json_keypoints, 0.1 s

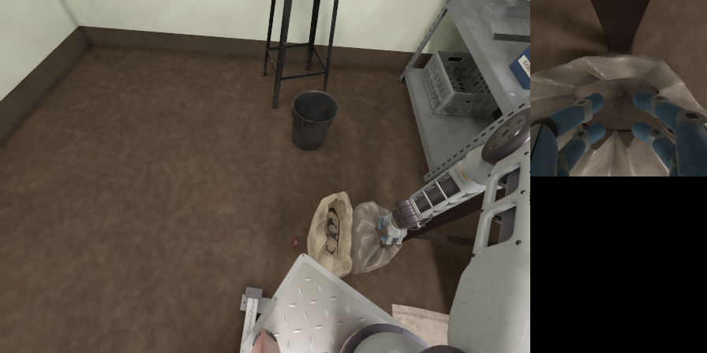R 795 -32 174, 10 -12 -99, -81 -58 -1, 30, tips 18 -23 147, 18 23 147, -18 23 146, -18 -23 146. Base. Camera 296 229 1089, 39 29 -87, 60 -80 0
{"arm": {"points": [783.1, -17.9, 292.3, 815.0, -17.5, 173.9, 774.4, -46.4, 173.4], "thumb": [18.4, -22.8, 146.9], "index": [18.4, 23.0, 147.0], "middle": [-18.4, 22.6, 146.4], "ring": [-18.4, -22.9, 146.4]}, "base": [0.0, 0.0, 0.000]}

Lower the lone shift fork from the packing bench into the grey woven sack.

{"arm": {"points": [781.8, -15.5, 339.3, 813.0, -15.2, 220.8, 772.6, -44.0, 220.5], "thumb": [18.4, -22.1, 146.9], "index": [18.4, 22.3, 147.0], "middle": [-18.4, 23.4, 146.4]}}
